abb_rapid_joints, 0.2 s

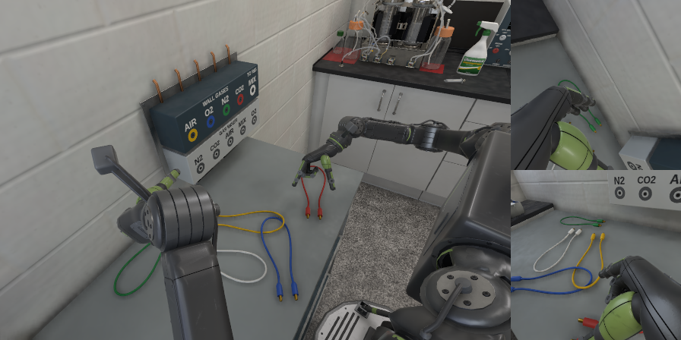R joints 41 48 -44 112 90 -55 27, 417 -66 107, -36 61 -70, 86 51 1, 72, tips 15 -12 123, 15 105 124, 6 44 75, -10 40 71, -22 39 63. L joints 59 70 -24 110 -111 82 -49, 533 360 342, 69 -62 -37, -37 -74 56, 96, tips 15 12 123, 21 -106 124, 4 -106 125, -13 -107 122, -28 -104 102. Torso joints 417. Base. Camera 158 482 694, 51 -55 -66, -76 -65 -4
T_ROB_R: MoveAbsJ [40.8,48.3,-44.4,112.2,89.8,-54.8,27.2], vmax, fine, tool0;
T_ROB_R: g_MoveTo 72.0;
T_ROB_R: Set_thumb [15.2,-12.2,123.0];
T_ROB_R: Set_index [15.4,105.4,123.8];
T_ROB_R: Set_middle [6.2,44.0,74.7];
T_ROB_R: Set_ring [-10.4,39.8,71.1];
T_ROB_R: Set_little [-21.7,39.0,62.8];
T_ROB_L: MoveAbsJ [58.8,70.3,-23.6,110.3,-111.1,82.0,-49.0], vmax, fine, tool0;
T_ROB_L: g_MoveTo 96.0;
T_ROB_L: Set_thumb [15.0,12.0,123.1];
T_ROB_L: Set_index [21.1,-105.7,124.2];
T_ROB_L: Set_middle [4.0,-106.2,125.3];
T_ROB_L: Set_ring [-12.6,-106.9,121.5];
T_ROB_L: Set_little [-28.1,-104.4,102.2];
Set_torso [417.4];
Set_base [0.0,0.0,0.0];

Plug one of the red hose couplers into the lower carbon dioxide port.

T_ROB_R: MoveAbsJ [40.5,48.3,-44.4,112.1,89.7,-54.7,27.0], vmax, fine, tool0;
T_ROB_R: g_MoveTo 59.5;
T_ROB_R: Set_thumb [15.2,-0.3,124.0];
T_ROB_R: Set_index [15.4,94.4,124.8];
T_ROB_R: Set_middle [6.2,44.0,74.5];
T_ROB_R: Set_ring [-10.4,39.8,66.0];
T_ROB_R: Set_little [-20.7,39.4,59.2];
